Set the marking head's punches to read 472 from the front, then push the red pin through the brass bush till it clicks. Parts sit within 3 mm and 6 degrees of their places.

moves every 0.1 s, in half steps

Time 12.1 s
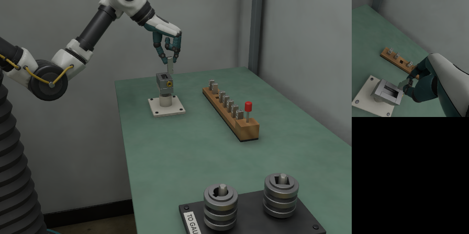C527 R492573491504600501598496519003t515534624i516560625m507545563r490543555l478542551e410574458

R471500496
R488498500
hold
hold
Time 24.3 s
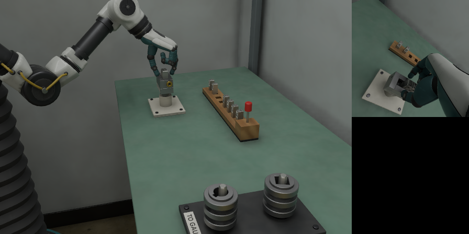C527 R489584494500600500598500519018t515524624i515569625m507544568r490541561l479539556e405577458

R498472500r500500503l500500502
R503454495m499500502r500500502l500500502
R523450480498500498500m499500502r500500502
R547460463496500499500m500500502
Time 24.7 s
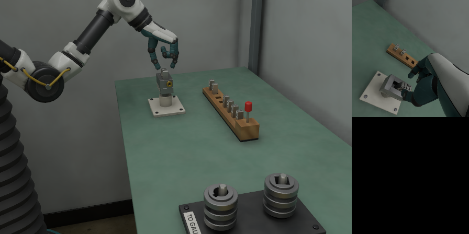C527 R491577493501600499598499519017t515525624i515569625m506543572r490540565l478539558e409575459

R571480445493500497500m500500502r500500501l500500501
R583500435493500497500m500500502
R587516433493500497500
R585526435493500497500
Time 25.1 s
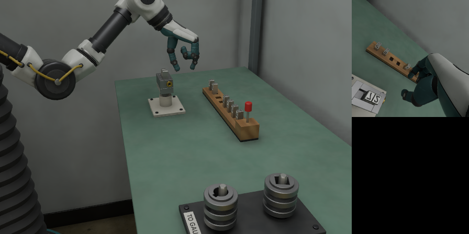C527 R507577481502600495598499519016t515525624i515569625m506543574r490540566l478539559e421570449

R584532437493500495500
R582538437493500495500
R581538435493500495500
R582540437493500495500
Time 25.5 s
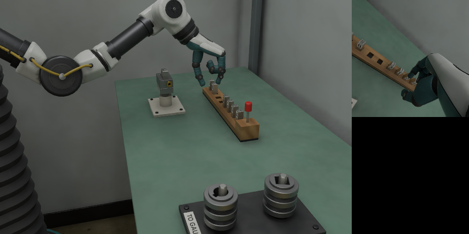C527 R524584468503599490598499519016t515525624i515569625m506543574r490540566l478539559e428565441

R578540438493500495500
R573540445493500495500
R552538458
R533534475497500496500
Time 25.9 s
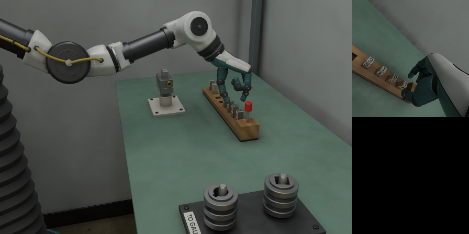C527 R539593456505599486598498519016t515525624i515569625m506543574r490540566l478539559e435556440

R512522488
hold
hold
hold
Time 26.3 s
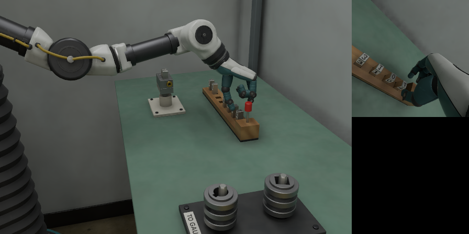C527 R541596455506599486598497519016t515525624i515569625m506543574r490540566l478539559e436555440

hold
R496508503t500504500i500496500
R496520503
R496526501t500504500i500496500
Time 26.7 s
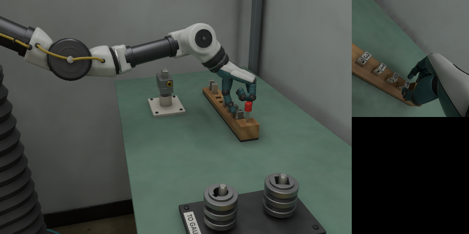C527 R541599455506599486598497519012t515528624i515566625m506543574r490540566l478539559e436555440

R496520501498500498500t500504500i500496500
R496510501i500496500
R496502501t500503500i500496500
Rt500503500i500495500
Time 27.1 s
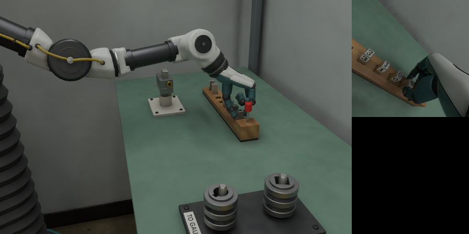C527 R541602455507599485598496519006t515532624i516562625m506543574r490540566l478539559e435556441

Rt499504500i500495500
Rt500499500i500499500
Rt500506498i501494498m500500499
Rt501513496i502488496m500500497r500500497l501500497
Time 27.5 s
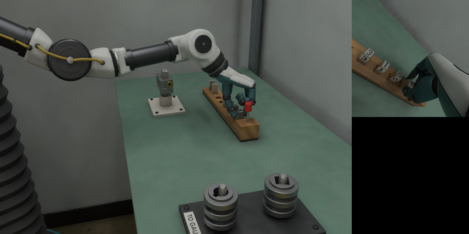C527 R541602455507599485598496519004t515532624i516560625m506544574r490540565l478539559e435556441

Rt502518494i503484494
Rm500500497r500500497
Ri503484494m500500497r500500497l501501498
Rm500500497l501501498
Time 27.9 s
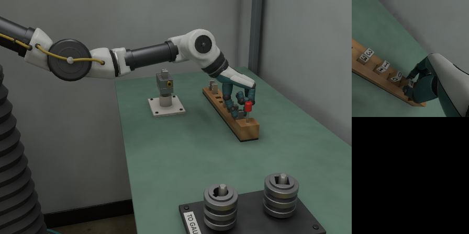C527 R541602455507599485598496519003t515534624i517559625m506544570r490540561l479540556e435556441

Rm500500497r500500497l500500498
Rm500500497r500500497l500500498
hold
Rm500500497r499501497l500501498
hold
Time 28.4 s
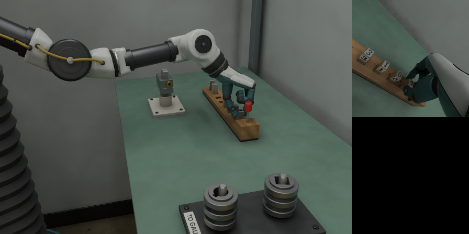C527 R541602455507599485598496519003t515534624i517559625m506544565r490541558l479541553e435556441

Rm500500497l500501498
R496478501
R494452501t502516495m500501498r500502499l500501499
R483430511
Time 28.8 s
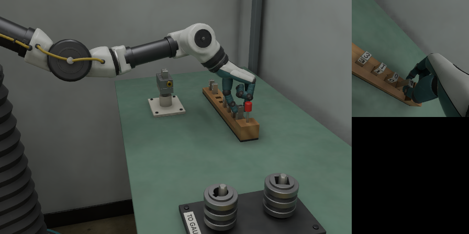C527 R540597455507599485598496519003t515534624i517559625m506544563r490542556l478542551e435556440

R462424528
R441432549
R424444564
R417456569
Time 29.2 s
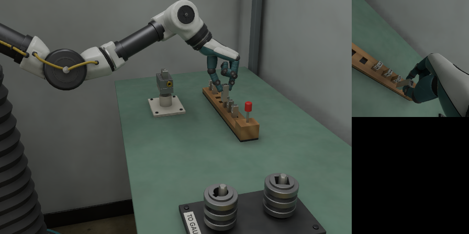C527 R529585465507599485598496519003t515534624i517559625m506545562r490543556l478542551e431562441

R413460571
R413460571t503516495
R413458571
R414458573
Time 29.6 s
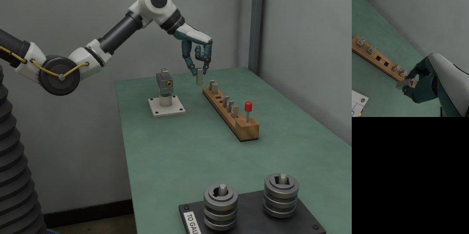C527 R513577478507599485598496519003t516534624i517559625m506545562r490543556l478542551e423568450

R414458573
R414460573
R413458571
R419468567
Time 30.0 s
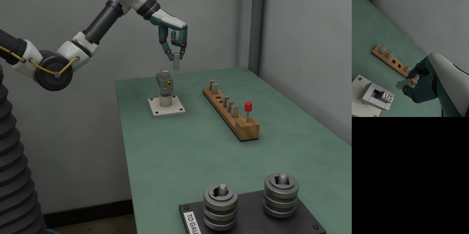C527 R496570492507599485598496519003t516534624i517559625m506545562r490543556l478542551e413569463

R428484557
R447508540
R470528519
R488530504
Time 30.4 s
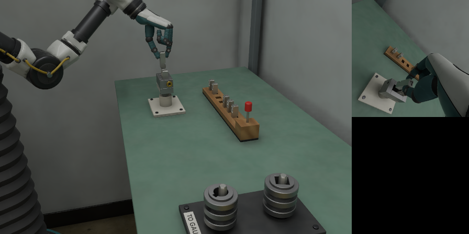C527 R488573499507599485598496519003t516534624i517559625m506545562r490543556l478542551e404570471

R496518499
hold
R496496501
hold
hold
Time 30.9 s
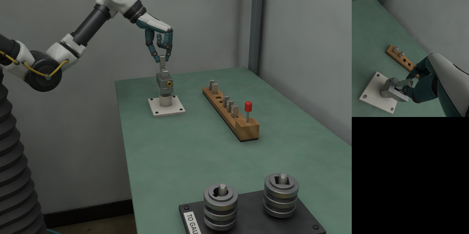C527 R488574499507599485598496519003t516534624i517559625m506545562r490543556l478542551e403572470

R498500498498500498500
R497504496
R497506494497502496500
R497504494497502496500t503516495
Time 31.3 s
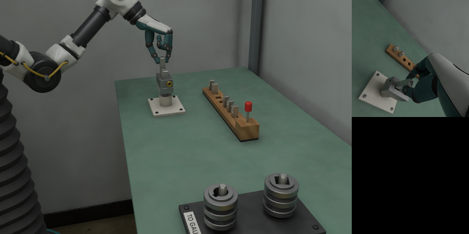C527 R488575498508598483598495519003t516534624i517559625m506545562r490543556l478542551e402572470

R497506496
R498508500
R498510500
R498508500
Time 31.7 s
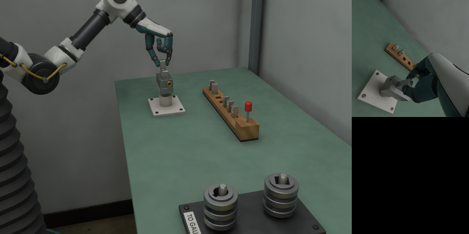C527 R488578498508598482598495518003t517534624i517559625m506545562r490543556l478542551e401573469

R496508501
R496508501
R496510501
R498508500
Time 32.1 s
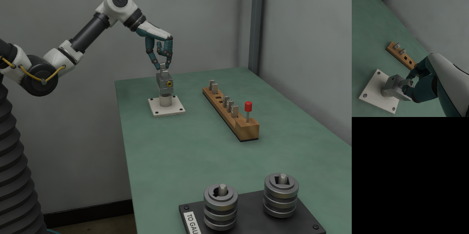C527 R488580498508598482598495518003t517534624i517559625m506545562r490543556l478542551e400574469

R498508500
R498508500
R496510501
R496508501
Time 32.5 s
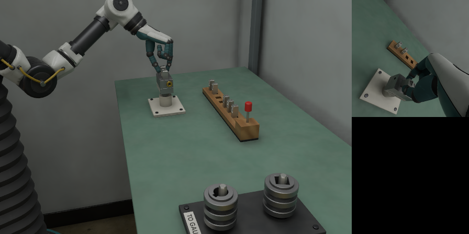C527 R488583498508598483598495518003t517534624i517559625m506545562r490543556l478542551e400575468

R496504501
hold
hold
Rt501508497i500492497
Rt500499500i500499500
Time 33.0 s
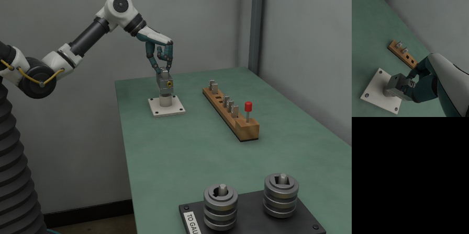C527 R488583498509598483598495518004t517534624i517559625m506545562r490543556l478542551e399576468

Rt500498500i500502500
Rt500496500i500504500
Rt500490500i500510500m500500502r500499502l500499501
Rt499491500i499510500m500497504r500497503l500500503
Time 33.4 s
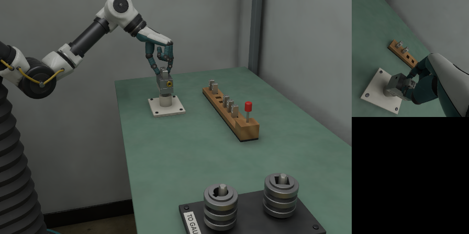C527 R488584498508598482598495518011t517529624i516565626m506545563r490543556l478542551e399576468

Ri499506500m500499508r500498506l500499503
Rt499498500m500499507r500499504l501498506
Rm500500506
Rm500500504r500500502l500500503
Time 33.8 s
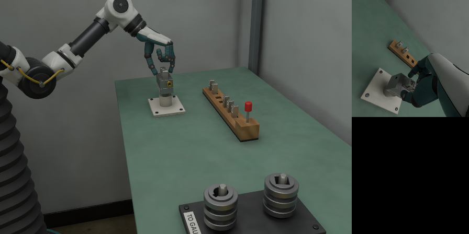C527 R488584498508598483598495518019t516523624i516571626m506543571r490540562l478539557e399576468

R498484500r500500502l500500502
R498464498r500500502
R510452488496498499500m500501501r500500502
R530458469490494498500r500500502
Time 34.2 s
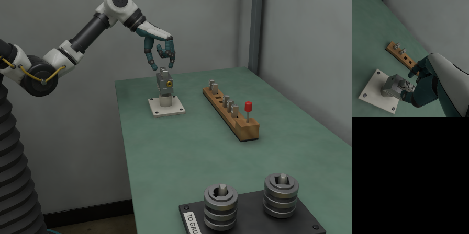C527 R488579497509598482598495519020t516523624i516571626m506543574r490540564l478539559e401574469

R551474448483490494500r500500502l501500501
R567492432479488493500
R574502424477486493500
R576506424477486493500
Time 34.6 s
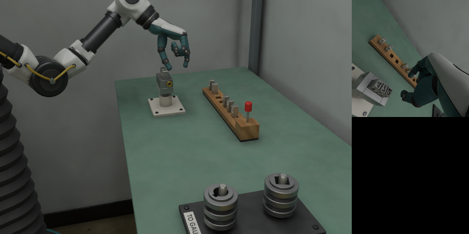C527 R501576484514594470596494527020t516523624i516571626m506544574r490540566l479539560e412572460

R574506424476484491500
R574506424476484491500
R574506424475484492500
R576506424475486492500
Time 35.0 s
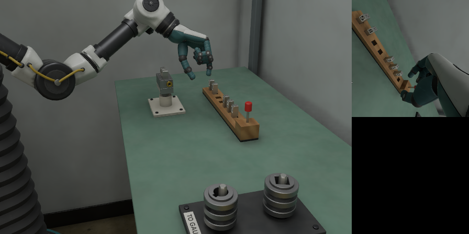C527 R517578469522587457592495538020t516523624i516571626m506544574r490540566l479539560e420571449

R576508424476486491500
R576508424476484491500
R572508425476484491500
R568508427476484491500
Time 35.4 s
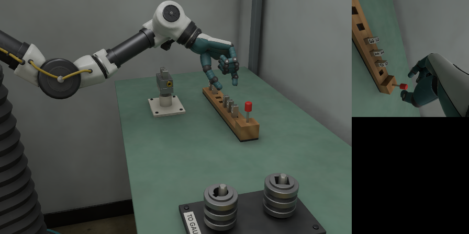C527 R533580453531578445588498548020t516523624i516571626m506544574r490540566l479539560e427566440

R558512439481488493500
R542518455487492494500
R521518479493496495500
R505508491
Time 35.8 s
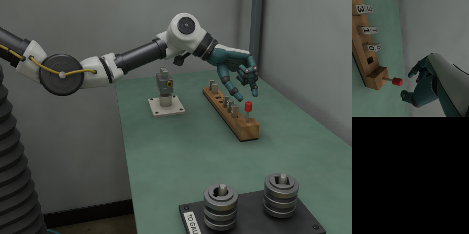C527 R543584443537571440585500553020t516523624i516571626m506544574r490540566l479539560e430563437

hold
R496496501
hold
R498498500t499505500i499495500
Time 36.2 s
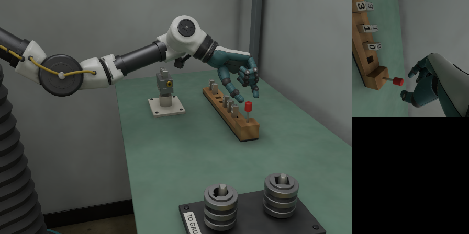C527 R543584443538570440585500553020t515523624i515571626m506544574r490540566l479539560e430564436

R498510500
R498522500i500494500
R496528501t500504500i500494500
R496524501t501504500i501494500
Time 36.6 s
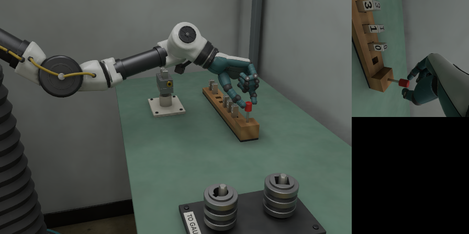C527 R543589443538570440585500553010t515529624i515563626m506544574r490540566l479539560e430564437

R496514501500498500500t500504500i500494500
Rt500504500i501494500
Rt500501500i500496499
Rt501507498i501492497m500500498r500500499l500500499
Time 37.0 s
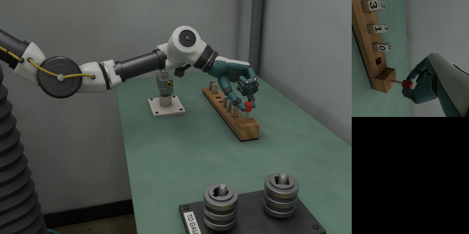C527 R543591443538570440584500554007t515530625i515560626m506544574r490540566l479539560e429565436

Rt501513496i502488495m500500497r500500497l500500497
Rt502515495i503487495m500500497
Rt502515495i503486495m500500497r500500497l501500497
Ri502486495m500500497r500500497l501501498
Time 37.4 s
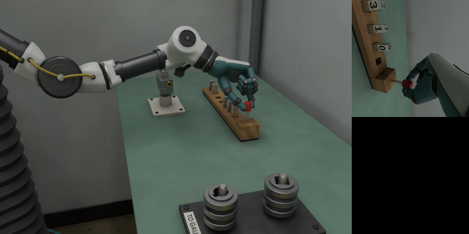C527 R543591443538570440584500554005t515532624i517559625m507544570r490540562l479540556e429565436

Rt501514496m500500497l501501498
R498480498m500500497r500500497l500500498
R498454500
R494430501m500500497r500501497l500500498
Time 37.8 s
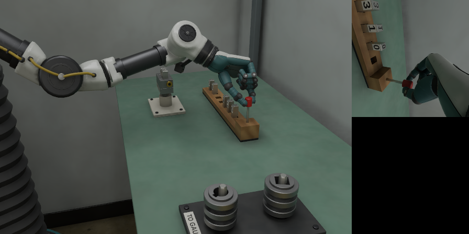C527 R543586443538570440584500554005t515531624i516559625m507544567r490540559l479540554e430564436

R488424504502502502500
R482438505511502504500m500500497r500501498l500501498
R477462505522504509500
R470486504532504511500
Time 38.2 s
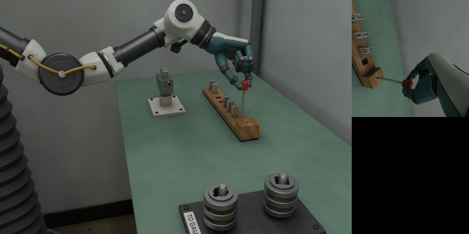C527 R540576444535577447585498552005t515531624i516559625m507544564r490541557l478541552e431563435

R464498505536506513500m500501498r499501499l500501499
R461504508538506513500
R459504510537506515500
R459506510537504515500
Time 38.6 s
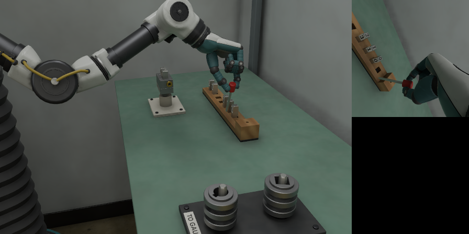C527 R532578446525591467587493548006t515531624i516559625m507545562r490542556l478542551e430565427

R459506510539504515500
R459506508538506513500
R461506508539506515500
R461506508537506515500
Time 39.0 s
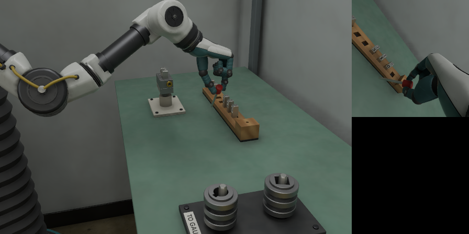C527 R524581449516598491590490543006t515531624i516559625m507545562r490542556l478542551e428566415

R461508508539504515500
R459508508538504513500
R460508506538504513500
R459508508537506515500
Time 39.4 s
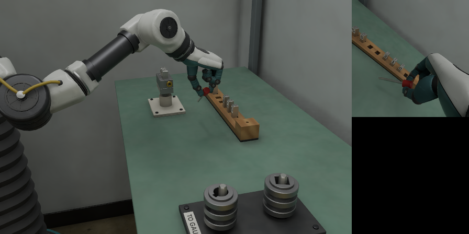C527 R517583451507598516592488537006t515531624i516559625m507545562r490542556l478542551e424565401

R461510508537506515500
R461510510539504515500t503515496r500501499
R461510508538504513500
R463510508538506513500
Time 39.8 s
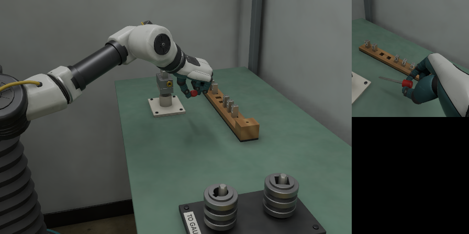C527 R509585454499592540595488530006t516531624i516559625m507545562r490543556l478542551e419560386

R463510509536506513500
R465510511536504513500
R468510515532504511500
R468514517530504512500
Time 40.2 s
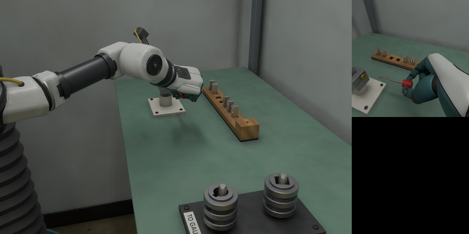C527 R502588457493579560596490524006t516531624i516559625m507545562r490543556l478542551e415555376

R465516523530504512500
R470514519524502509500
R483506511
hold
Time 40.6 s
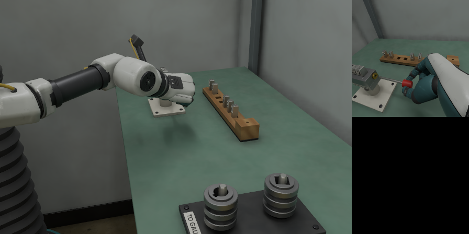C527 R498590460490570570597491522006t516531624i516559625m507545562r490543556l478542551e412556374

R498496502500500500500
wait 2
R499498506500498500500
R500498512502496500500
R498498514502496500500
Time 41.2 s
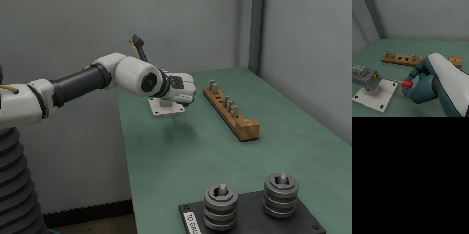C527 R498590461489570571597491523006t516531624i516559625m507545562r490543556l478542551e412557375

R496496515
R494496515
R494496515
R496496513
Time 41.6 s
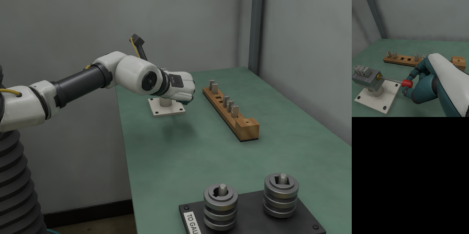C527 R497590464489570571597491524006t516531624i516559625m507545562r490543556l478542551e412560377

R496498513
R496498515
R496496515
R494496515
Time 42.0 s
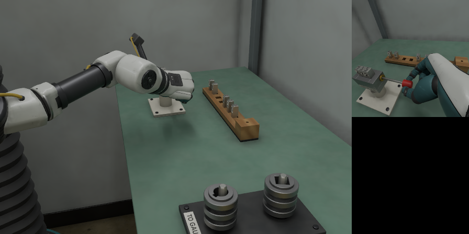C527 R497590466489570571597491524006t516531624i516559625m507545562r490543556l478542551e412562380

R494496513
R494496513
R496496513
R496498513
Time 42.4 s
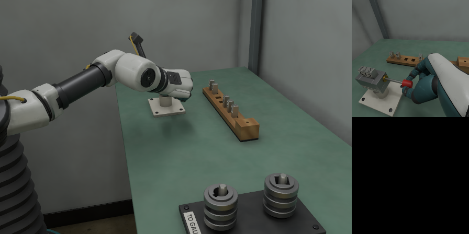C527 R496590469489570571597491524006t516531624i516559625m507545562r490543556l478542551e411565382

hold
hold
R498496502
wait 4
R498498502
Rt501515495i502487496
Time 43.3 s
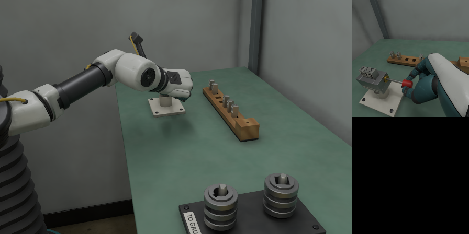C527 R496590469489570571597491524006t516531624i516559625m507545562r490543556l478542551e411566383

R498498502
hold
hold
Rt501510497i502489497
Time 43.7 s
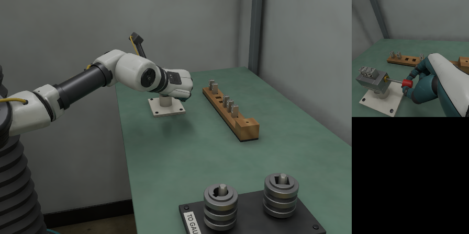C527 R496590470489570571597491524005t515532624i516560626m507545562r490543556l478542551e411566384

Rt500503499i500497499
Rt500498500i500501500
Rt500496500i500503500
Rt500495500i499506499m500500501r500500501
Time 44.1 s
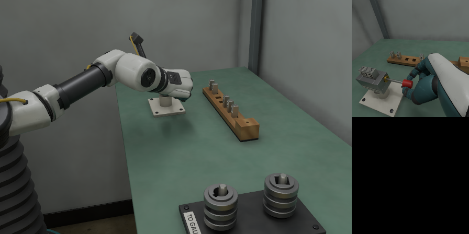C527 R496590470489570571597491524009t515530624i515562626m507545562r490543556l478542551e411566384

Rt500495500i499506499m500500502r500497503l500500503
Rt500499500m500498507r500498506l501498505
Ri500501500m500499504r500499504l500499503
R498498498m499499507r500500503l501498504
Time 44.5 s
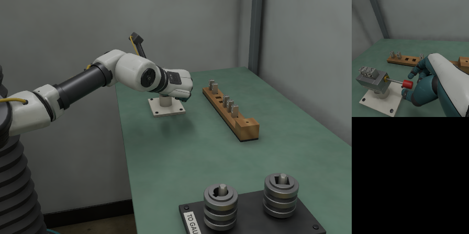C527 R496590470489570571597491524014t515527624i515568625m507544568r490540561l478540555e411566384

R501496490r500500502l500499504
R503496481m500500505r500500502l501499503
R502496473r500500502l500500502
R496498472m500500502r500500502
